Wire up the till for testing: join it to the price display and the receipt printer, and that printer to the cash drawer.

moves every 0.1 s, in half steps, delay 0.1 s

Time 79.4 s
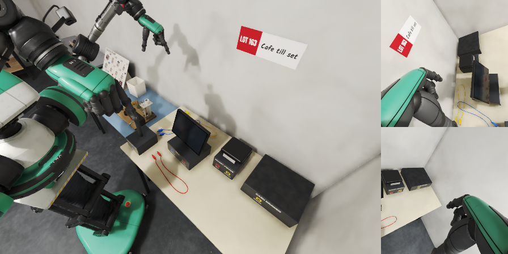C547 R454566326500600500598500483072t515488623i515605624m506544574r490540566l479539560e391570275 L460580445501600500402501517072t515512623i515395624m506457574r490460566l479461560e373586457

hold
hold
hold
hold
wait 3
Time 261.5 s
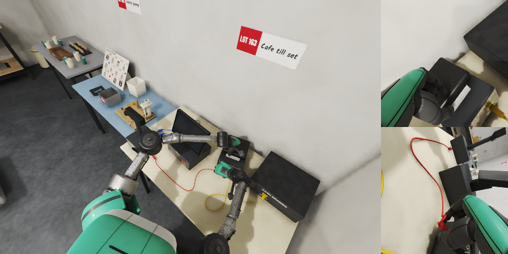C547 R547726373515589544410494543004t515534624i515561625m507546562r490543556l478542551e523676273 L562700393504600501429503430015t515474625i515431625m507457574r490460566l479461560e458652368

hold
Li499494502
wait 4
R506502504e537510479 L497536503i500495501
R502500499e567518456 L497524503
R499502492t502515495i503485495m500499501e561514456 L499512503
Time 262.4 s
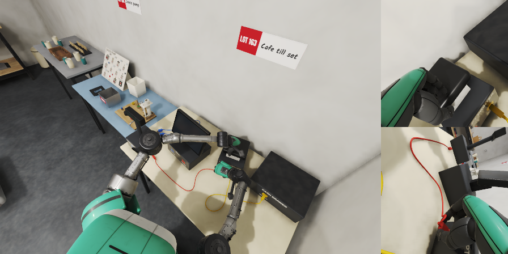C547 R547726373515589544410494543004t515534624i515561625m507546562r490543556l478542551e526677272 L562700393504600501428503430015t515474625i515431626m507457574r490460566l479461560e458652368

R497500491500498500500t501514496i502486496e538506470 L499504503i499496501
Re516502484 L498502501i499496501
R497502499t502514496i502486495
Li500499500
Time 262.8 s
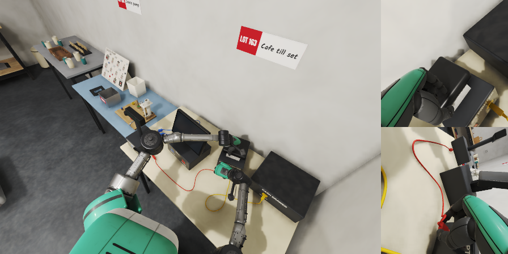C547 R547726371515589543410495543003t514534624i515561626m507545563r490543556l478542551e536679265 L562700393501600499429500430016t515474625i515429627m507457574r490460566l479461560e459652367

Li500501500
Li500502499
Li500503499
R499502498 L499504498i500503499
R500500494 L498504494i500503499 B501502500
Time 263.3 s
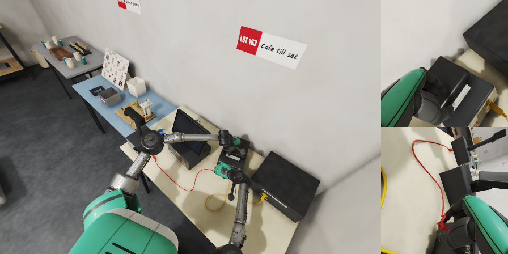C547 R547726371515589543410495543003t515534624i516561625m507545563r490543556l478542551e535679265 L562700393500600499429499430016t515474625i515429626m507457574r490460566l479461560e459651367

R500500487 L498502488 B503504500
R499502485 L499502485i500503500 B505506500
R498502482 L499502484i500501500 B506508500
R498500477 L498502477 B507510500
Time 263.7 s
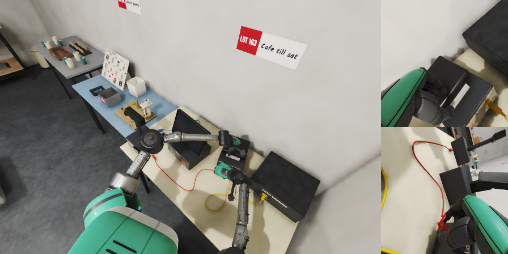C547 R547726371515589543410495543003t515534624i516561625m507545563r490543556l478542551e539679263 L562700392500600499429499430014t515474625i515432625m507457574r490460566l479461560e459651369

R499500473 L497502473 B508511500
R498500471 L496502472i500499500 B509512500
R498500471 L498502471e499488498 B509512500
R498500471 L498502471 B509512500
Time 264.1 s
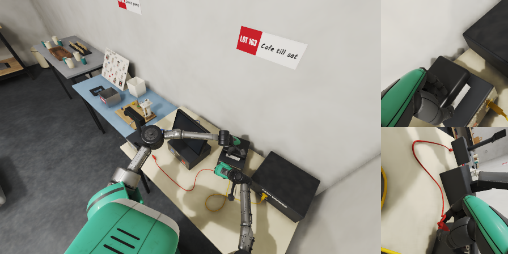C547 R547726371515589543410495543003t515534624i516561625m507545563r490543556l478542551e546680261 L562700393500600499429499430014t515474625i515433625m507457574r490460566l479461560e458650375

R496500472 L498502471 B508512500
R496502472 L498502471 B508512500
R498500475 L498502475i500499501 B507510500
R499500479e517496475 L497502480 B506509500
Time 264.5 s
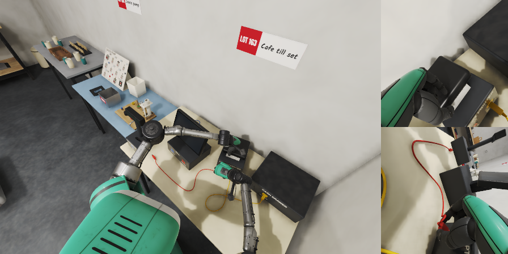C547 R547726371515589543410495543003t515534624i516561625m507545563r490543556l478542551e551680260 L562700393500600499429499430014t515474625i515432625m507457574r490460566l479461560e459648381

R500500483e512494481 L499502484 B505507500
R500498487 L498502488i499498500 B504505500
hold
hold
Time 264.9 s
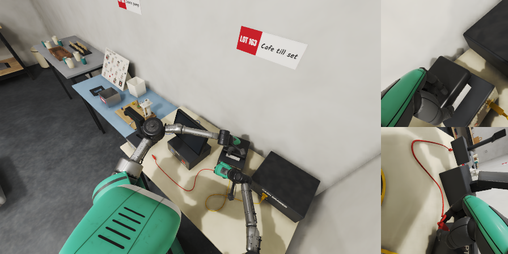C547 R547726372515589543410495543003t515534624i516561625m507545563r490543556l478542551e554680260 L562700393500600499429499430014t515474625i515433626m507457574r490460566l479461560e459648384

L499502498
Li499498500
hold
hold
